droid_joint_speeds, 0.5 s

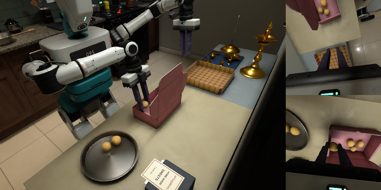R joints 104 10 -88 88 -91 91 -104, 492 18 96, 26 1 -97, -4 100 0, 35. L joints 139 56 -118 85 -66 98 -70, 479 364 217, 14 -6 -99, -98 10 -15, 23. Torso joints 269. Camera 923 -416 613, -56 56 -60, 73 68 -5

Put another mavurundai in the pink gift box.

[-0.22, -0.19, -0.17, -0.20, -0.20, -0.23, -0.03, 0.75, 0.00, 0.00, 0.00, 0.00, 0.00, 0.00, 0.00, 0.82, 0.000]
